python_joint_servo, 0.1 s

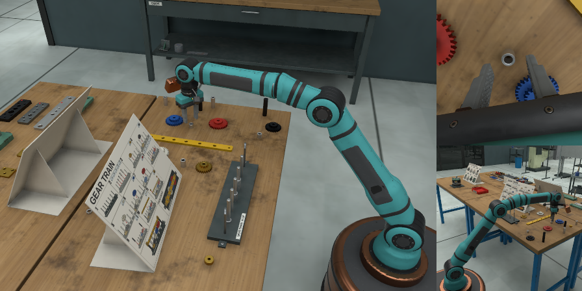R joints 1 35 56 0 88 28, 993 -16 900, 0 0 -100, 49 87 0, 44. Base. Camera 313 1238 1818, 32 -73 -60, -92 -40 0
arm.servo_j([0.018, 0.613, 0.986, 0.004, 1.537, 0.495])
arm.gripper.move(0.044)
base.move(0.000, 0.000, 0.000)

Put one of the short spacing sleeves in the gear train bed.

arm.servo_j([0.018, 0.611, 1.022, 0.004, 1.503, 0.495])
